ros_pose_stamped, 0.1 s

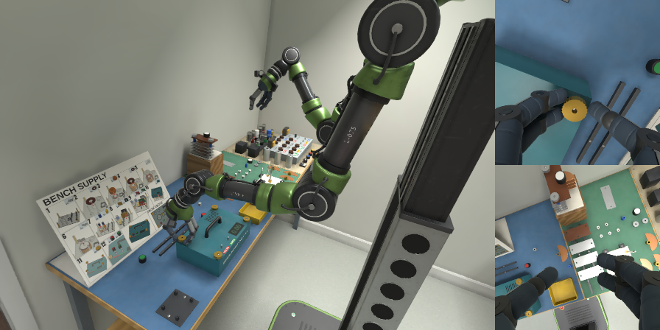R 534 -266 1243, 37 -4 -93, -26 -96 -6, 42, tips 0 -30 145, 12 29 147, -12 29 146. L 542 254 896, -3 1 -100, 96 29 -3, 25, tips 0 21 145, 12 -20 147, -12 -22 147. Base. Camera 85 817 1556, 35 -82 -46, -90 -43 9
right_pose: {position: {x: 0.5345, y: -0.2659, z: 1.2427}, orientation: {x: -0.973, y: 0.133, z: -0.190, w: 0.006}}
right_gripper: {position: 0.0417}
right_thumb: {thumb_x: 0.0000, thumb_y: -0.0299, thumb_z: 0.1453}
right_index: {index_x: 0.0115, index_y: 0.0290, index_z: 0.1469}
right_middle: {middle_x: -0.0115, middle_y: 0.0288, middle_z: 0.1464}
left_pose: {position: {x: 0.5417, y: 0.2545, z: 0.8956}, orientation: {x: -0.597, y: -0.802, z: 0.008, w: 0.016}}
left_gripper: {position: 0.0246}
left_thumb: {thumb_x: 0.0000, thumb_y: 0.0209, thumb_z: 0.1449}
left_index: {index_x: 0.0115, index_y: -0.0197, index_z: 0.1470}
left_middle: {middle_x: -0.0115, middle_y: -0.0219, middle_z: 0.1467}
base: {forward: 0.0000, left: 0.0000, turn_left: 0.000}

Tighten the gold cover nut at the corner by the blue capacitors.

right_pose: {position: {x: 0.5343, y: -0.2661, z: 1.2427}, orientation: {x: -0.973, y: 0.133, z: -0.189, w: 0.006}}
right_gripper: {position: 0.0416}
right_thumb: {thumb_x: 0.0000, thumb_y: -0.0301, thumb_z: 0.1453}
right_index: {index_x: 0.0115, index_y: 0.0287, index_z: 0.1469}
right_middle: {middle_x: -0.0115, middle_y: 0.0286, middle_z: 0.1462}
left_pose: {position: {x: 0.5415, y: 0.2541, z: 0.9009}, orientation: {x: -0.597, y: -0.802, z: 0.004, w: 0.007}}
left_gripper: {position: 0.0266}
left_thumb: {thumb_x: 0.0000, thumb_y: 0.0214, thumb_z: 0.1449}
left_index: {index_x: 0.0115, index_y: -0.0213, index_z: 0.1470}
left_middle: {middle_x: -0.0115, middle_y: -0.0220, middle_z: 0.1466}
base: {forward: 0.0000, left: 0.0001, turn_left: 0.000}
